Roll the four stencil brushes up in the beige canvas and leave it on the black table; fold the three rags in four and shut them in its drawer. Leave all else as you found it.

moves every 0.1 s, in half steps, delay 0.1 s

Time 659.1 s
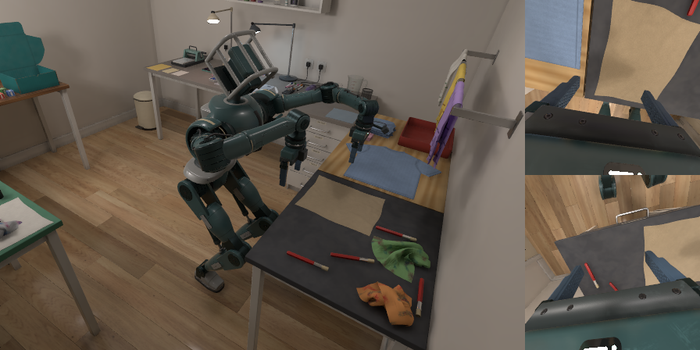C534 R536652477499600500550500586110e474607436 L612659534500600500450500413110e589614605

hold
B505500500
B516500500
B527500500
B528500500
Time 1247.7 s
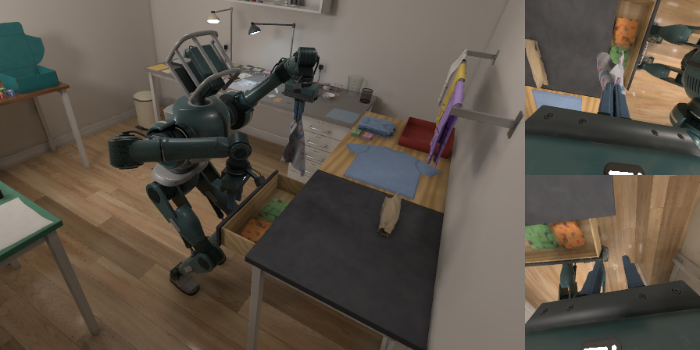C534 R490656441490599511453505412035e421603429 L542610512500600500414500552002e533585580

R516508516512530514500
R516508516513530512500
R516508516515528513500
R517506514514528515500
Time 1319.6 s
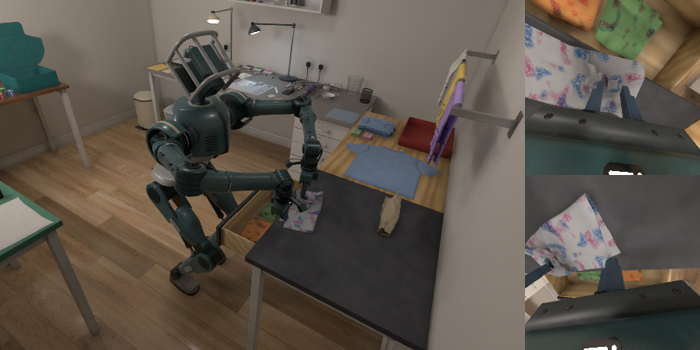C534 R535695470514596524451527417000e458626432 L560698515500600501526499597030e556628588

L498522503
L500518500
L500512500
hold
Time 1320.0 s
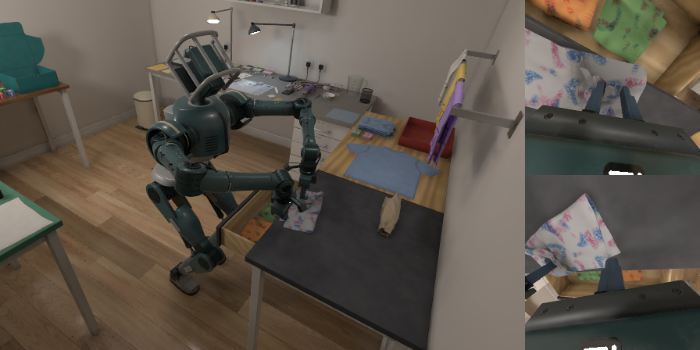C534 R535695470514596524451527417000e458626432 L560703515500600500525500597030e556630588

hold
L500500500
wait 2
L498502499500500500493
L498502499499500502485
hold
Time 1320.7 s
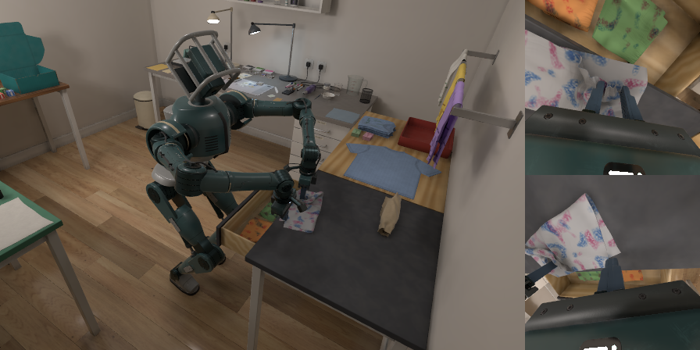C534 R535695470514596524451527417000e458626432 L560703515500600500525500597017e556630588

hold
hold
L500500500500500500493
L500500500500500500493
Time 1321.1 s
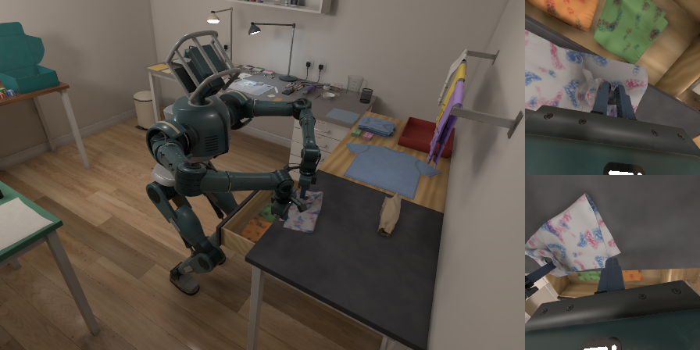C534 R535695470514596524451527417000e458626432 L560703515500600500525500597011e556630588

L500500500500500500495
hold
hold
hold
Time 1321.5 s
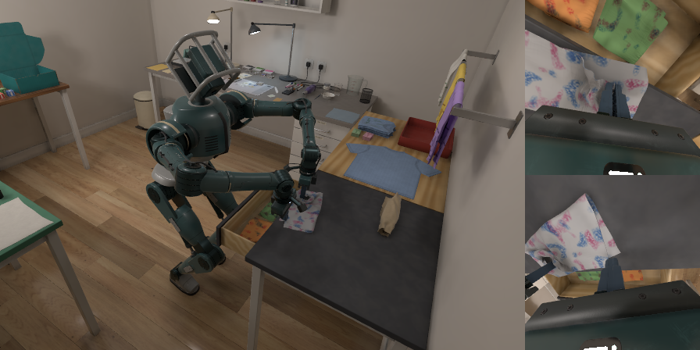C534 R535695470514596524451527417000e458626432 L560703515500600500525500597003e556630588

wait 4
R500500507496498502536 L500498500
R499500514492496504500 L500494500
R499502522489494505500 L500490500
R499504526488492506500 L500490503
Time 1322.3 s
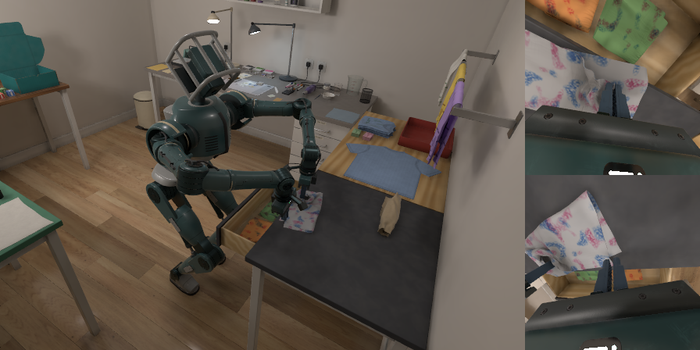C534 R535695473511598519453522414019e461624434 L560702515500600500525500597003e556630589

R499506526484492508500 L499490504501500498500
R500508524484492508500 L501490506
R498510523485492507500 L503492507
R498512523485492507500 L503494510
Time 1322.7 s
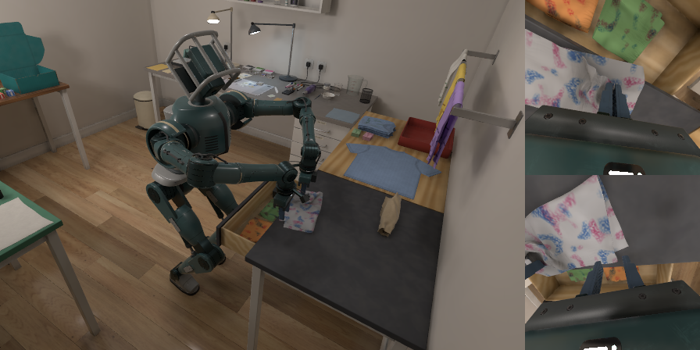C534 R535697478505599510457511410036e468622439 L560700516500600500525500597003e556629590

R498514523487492508500 L502496511
R499516519488494506500 L502498511
R499518514493496503500 L502498511
R499520512 L502500511
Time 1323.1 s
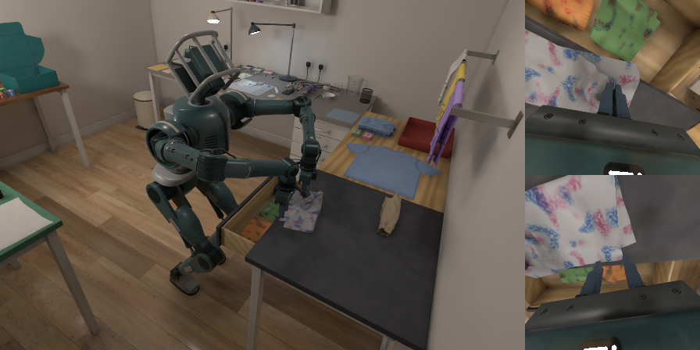C534 R534700482500600500462500407036e474621444 L560699519500600500525500597003e556628592

R500518507 L501500508
R499514504
hold
L500500500
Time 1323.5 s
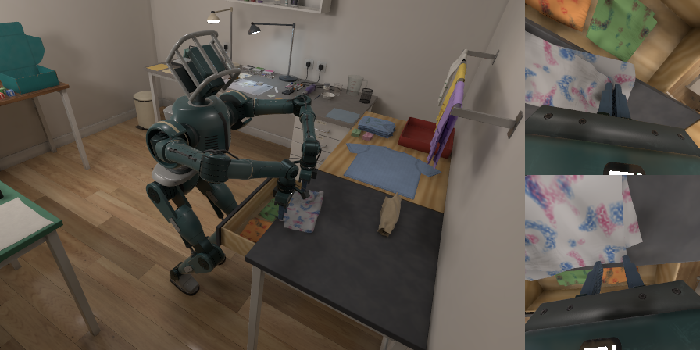C534 R534703484500600500462500407036e475623444 L560699520500600500525500597003e556628593

hold
hold
R502502497499500502500
R503506492
R501508496
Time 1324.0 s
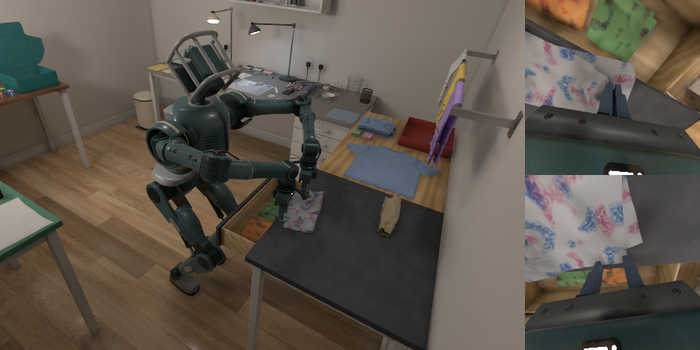C534 R535704483500600500462500407036e475623445 L561699520500600500525500597003e556628593

R500506497
R500504500
Re500494503
hold
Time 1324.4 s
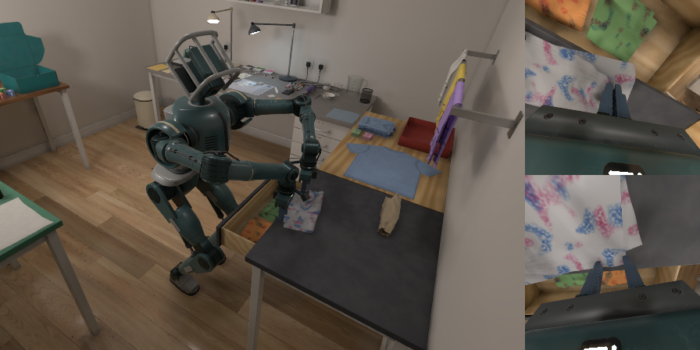C534 R535705483500600500462500407036e475623445 L560700520500600500525500597003e556629593

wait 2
R500502500
R500504500
R500506500
R500506500500500500495
hold
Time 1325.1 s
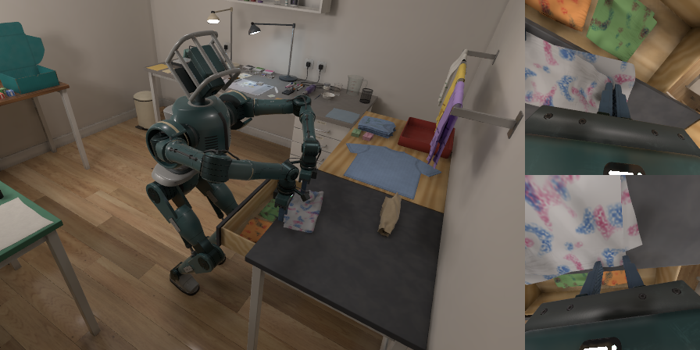C534 R535705483500600500462500407031e475623445 L560699520500600500525500597003e556629593

R498508499
hold
R498508499499500502495
hold
hold
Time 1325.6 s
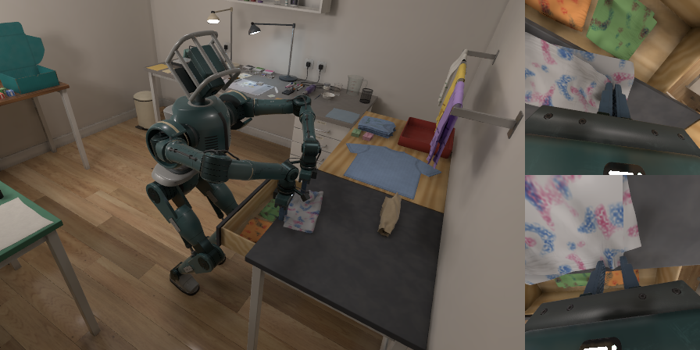C534 R535705483500600500462500407026e475623445 L560699520500600500525500597003e556629593

hold
R498506499499500502495
hold
R500508497499500502497
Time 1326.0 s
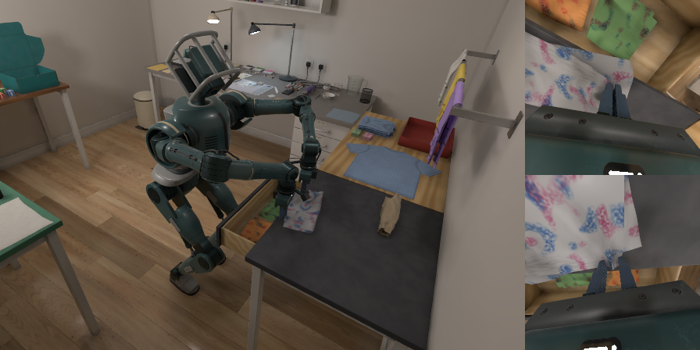C534 R535705483500600500462500407019e475623445 L560699520500600500525500597003e556629593

hold
R497506498499502502497
hold
R500508497499500502494
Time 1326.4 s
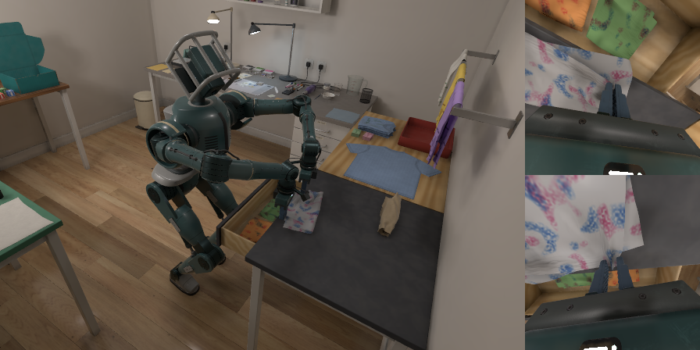C534 R535705483500600500462500408016e475623445 L560699520500600500525500597003e556629593

hold
hold
hold
R497508498499500502495
R497508498499500502495
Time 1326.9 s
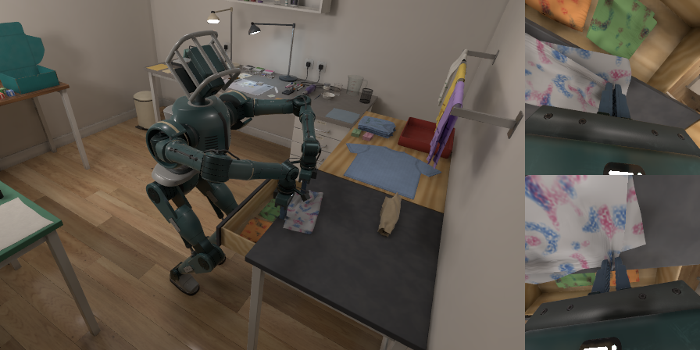C534 R535705483500600500462500407003e475623445 L560699520500600500525500597003e556629593

R498506496
hold
R498508496
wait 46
R498506496
hold
hold
R500506497502502501500
R498504499
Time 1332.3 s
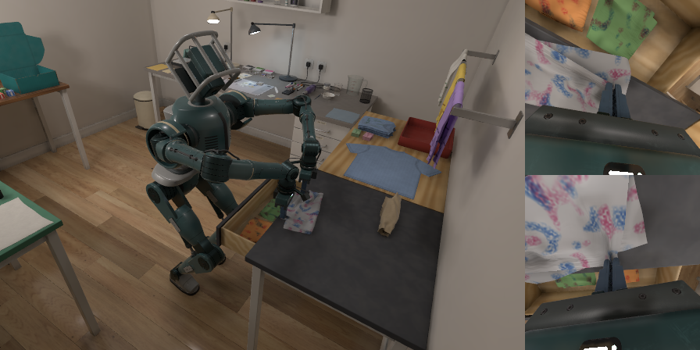C534 R535705483500600500462500408003e475623445 L560699520500600500525500597003e556629593

R498502499
R500500500499500502500
hold
hold
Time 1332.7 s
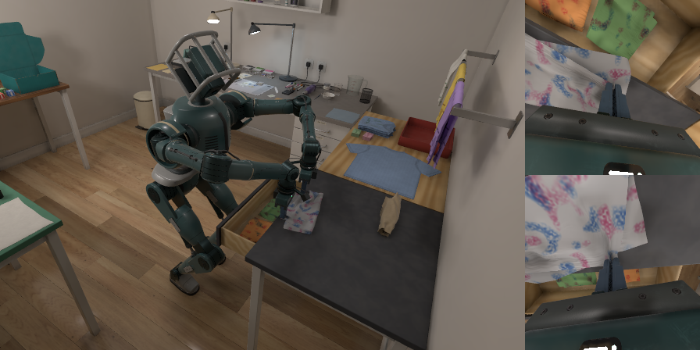C534 R535705483500600500462500408003e475623445 L560699520500600500525500597003e556629593

hold
R501490498500502500500 L501490498496504502500
R504478498503502500500 L502478497495506504500e499486509
R507466497505502496500 L505470494492508504500
R509460494505504496500 L508466489492510504500
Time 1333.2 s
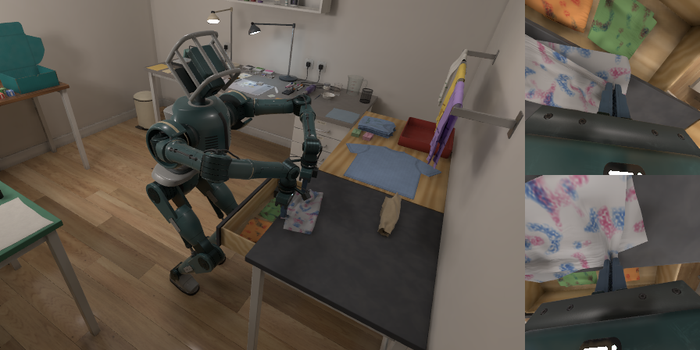C534 R536700483501600502460503408003e474621444 L561695519498600496529504596003e556627595

R513460492505504496500 L512466487493510503500
R517462490505504496500 L515466486496506499500
R519464487502502497500 L521468485498506496500
R522466486500502497500 L524470483498506496500
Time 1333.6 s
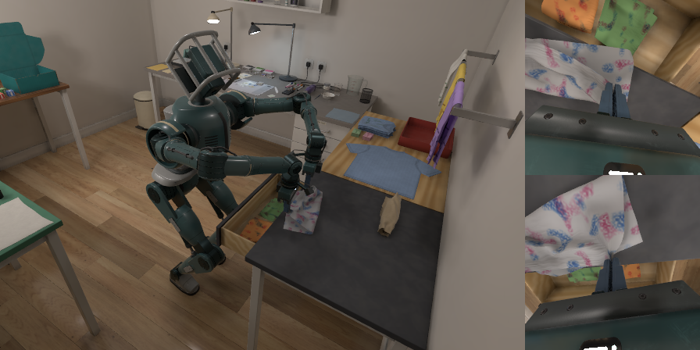C534 R539692480504600505458506409003e472619443 L564688516498600493534507594003e556625594

R525470486498502496500 L526474481498504496500
R528472481498502496500 L526478481498504496500
R529476477498502496500 L528484478496506495500
R531478478498504496500 L532488476496506495500
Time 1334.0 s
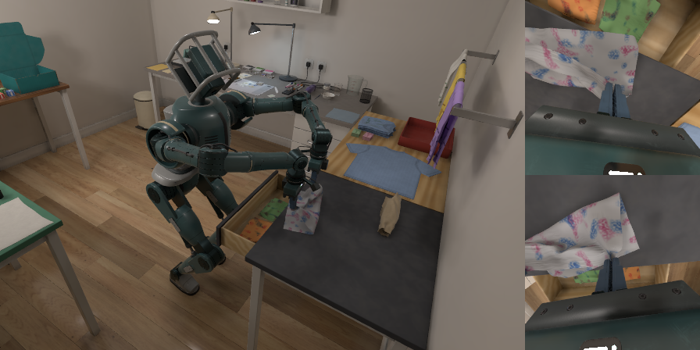C534 R545686476506600504457506410003e473617445 L570683512501600491538508592003e555624590

R534482477498504496500 L532490476497504493500e496494478
R535488476496502495500 L532492476496504492500e496492478
R533492475497502493500 L533494475496504492500
R536492474497504493500 L533494475496504495500
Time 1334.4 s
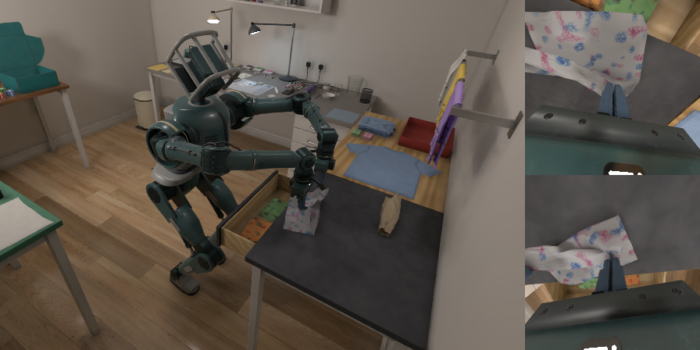C534 R552683471510599502455506411003e476618447 L578681507505599489541508591003e554623585

R536492474497504493500 L533496475496506495500
R536494474497504493500 L533498475497506493500
R534496473496504492500 L533498475497504493500
R534498473495504494500 L533498475495502494500
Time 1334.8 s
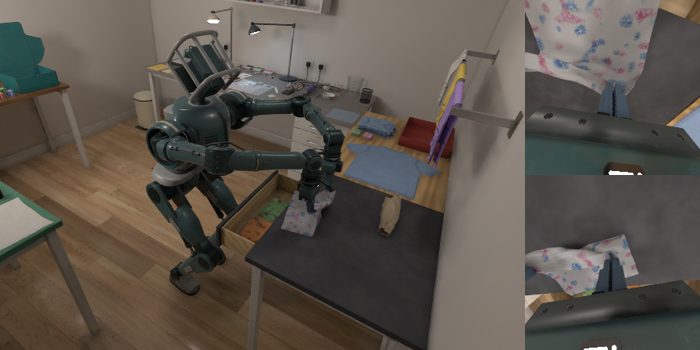C534 R560681466514599500453507412003e479619450 L584680502508599487545508589003e553625579

R535498471496502495500 L532502476495502494500
R536500474497500493500 L532504476496500495500
R536504474496500492500 L533504475497500493500
R536506474495500494500 L533506475497500493500
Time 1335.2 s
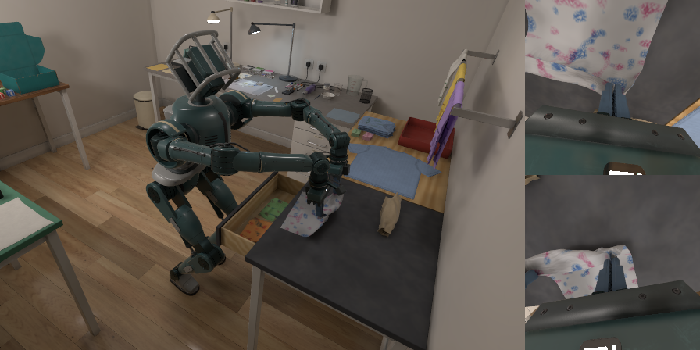C534 R567681460519598497452507412003e483622454 L591681497512598484545508589003e552627572

R536508474496500495500 L533510475496500495500
R533512475497502493500 L532510476496500495500
R532512476497502493500 L530510479496500495500
R528510478496500495500 L526510481496500495500
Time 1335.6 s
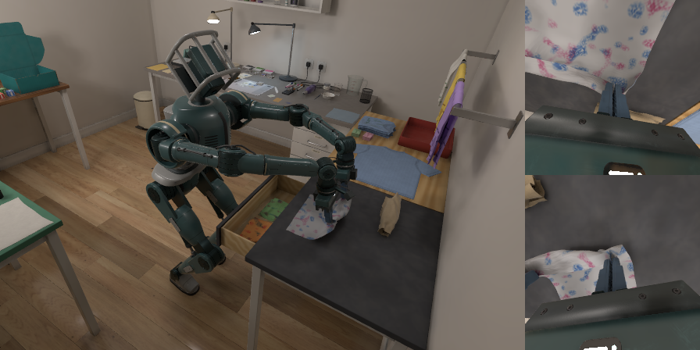C534 R576684454524597494452506413003e488627460 L599683491517597482546509588003e549630564

R523508485 L521508485
R515506489498500496500 L514504488500500497500
L507502493
R502502497
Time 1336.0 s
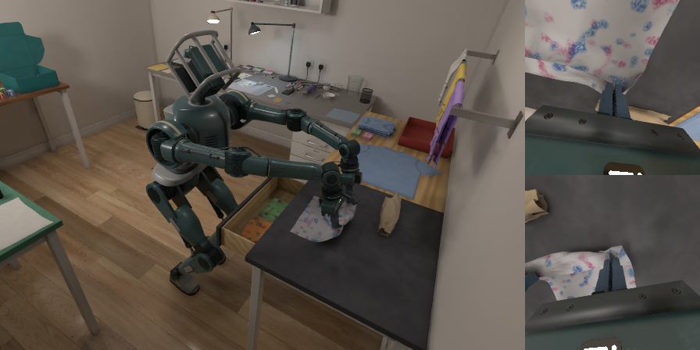C534 R579685451526596493452506412003e490630464 L602684489519596481546508588003e546632559

hold
hold
hold
hold
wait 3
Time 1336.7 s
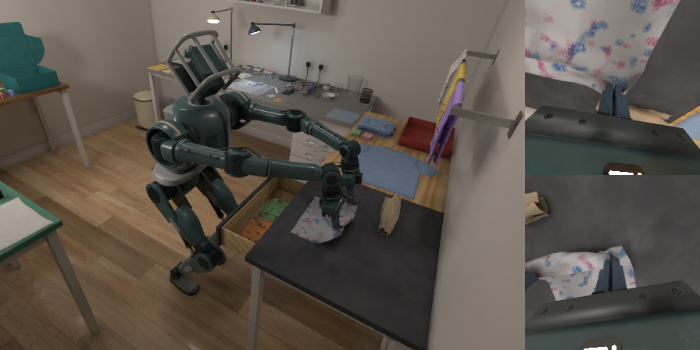C534 R579685451526596493452506412003e490630464 L602684489519596481546508588003e546632559

R499498502 L499500502
R493498507500500503500 L493500507
R483496513502500504500 L483498513500502503500e515486528
R474496519502500504500 L474498519502502504500
R468498521504500505500 L466498523504502505500
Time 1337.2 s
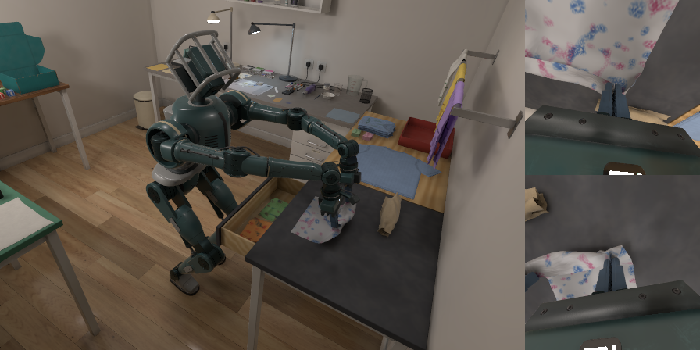C534 R576684454524597494452506412003e488627460 L599684491517597482546508588003e549630565

R466500523504500505500 L464498526504504505500
R466500523504500505500 L466500527503504507500
R466504523504500508500 L467504525503502507500
R469510522504500508500 L468508524505502506500
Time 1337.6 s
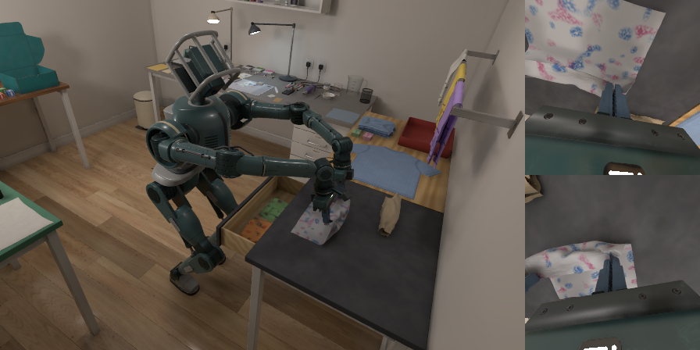C534 R569685459520598496452506413003e483624454 L591684497513598483548508587003e553628574

R469512522504500508500 L468512524505502506500
R468514521505500506500e486490485 L466514523504502508500e507494525
R469516519504500505500 L468518521503502507500
R470520518504500505500 L470520521504500505500
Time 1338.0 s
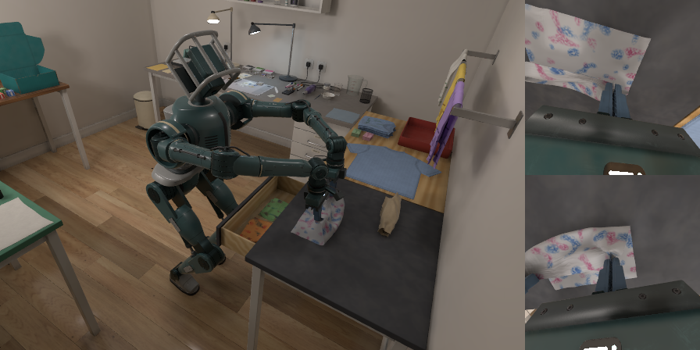C534 R563687463515599499452507413003e480622450 L585687501509599486548508587003e554627579

R474522516504500505500 L474522519504500505500
R479520515504500505500 L477520515504500505500
R485516511502500504500 L482518512504500505500
R488512506502498504500 L488512506
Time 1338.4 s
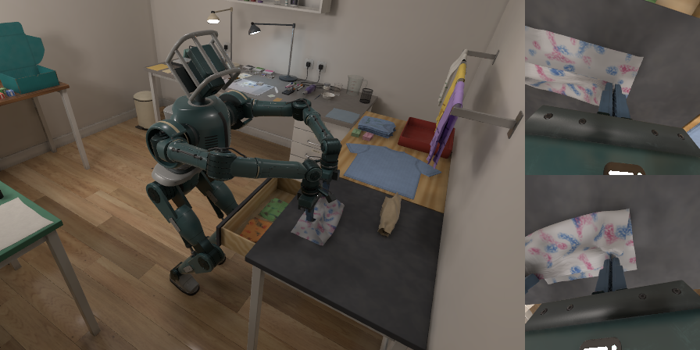C534 R557692466512599501451507413003e478623448 L579691505505599489548507587003e555629582

R493506503 L495506504
R499502502 L499502502
hold
hold
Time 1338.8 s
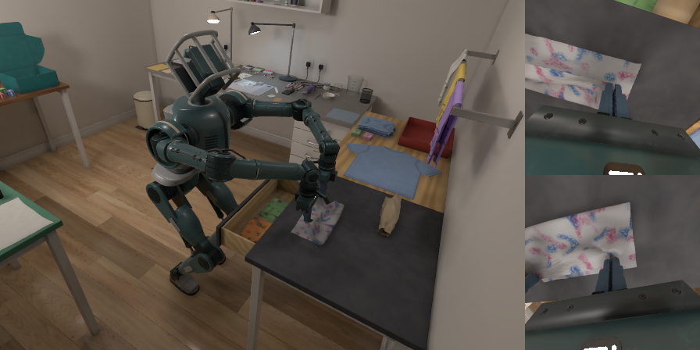C534 R556693467511599502452507413003e478624448 L578692505504599489548507588003e555629583

hold
R496504502499502502500 L496504502502502501500
R492510504 L491510506503502502500
R488516506498500503500 L487516508504502501500
R485522507498500506500 L486520509506502502500
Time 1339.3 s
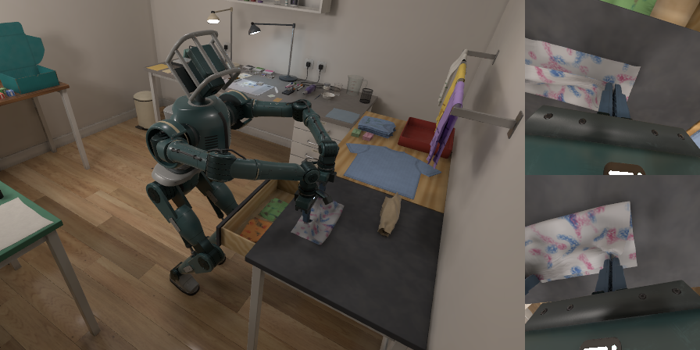C534 R554695468509600501451505413003e478624448 L576695507503600492549505587003e555630583

R485522507499500509500 L485522507508502503500
R488522506499500509500 L485522507508502503500
R488520506500500507500 L488520506508500503500
R489520505500500507500 L491518506506500502500
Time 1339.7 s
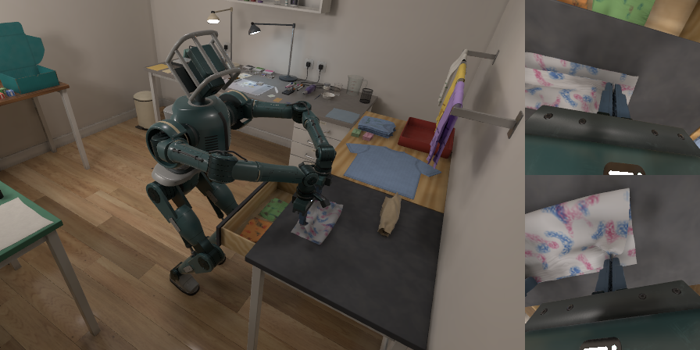C534 R552699469503600500451502413003e480626449 L574699508501600497549502587003e555632581

R492516504 L494514505506500502500
R495510504499500504500 L495510504
R497504500
R500502500 L499502502
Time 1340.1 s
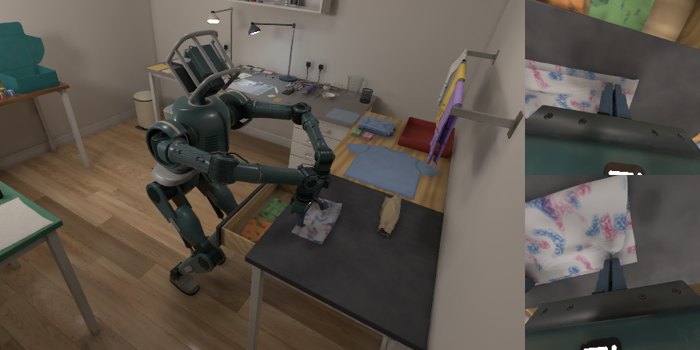C534 R550702470500600500451500413003e480627450 L573701509500600500549500587003e555633580

hold
hold
R500508500 L501508498
R500514500 L501514498
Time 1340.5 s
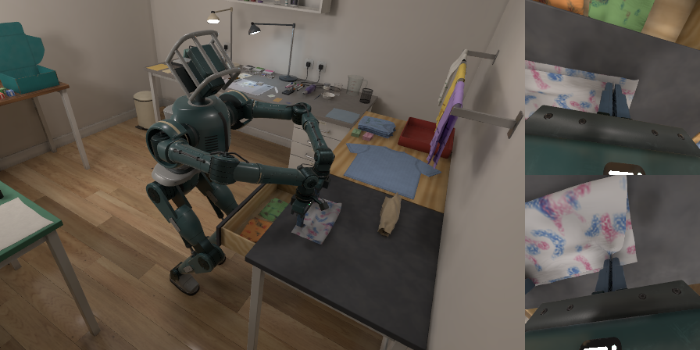C534 R550702470500600500451500413003e481627450 L573702509500600500549500587003e555633581

R500512500 L500510500
Le500494497
hold
hold
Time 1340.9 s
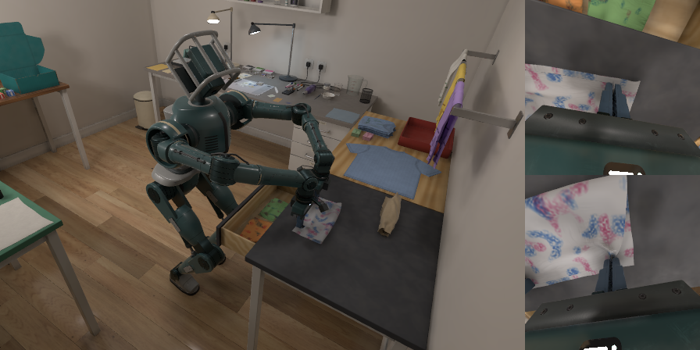C534 R550704470500600500451500413003e481628450 L573703509500600500549500587003e555633580

hold
R500502500
L500502500
L500504500502502501500
R500502500
R500504500 L500504500
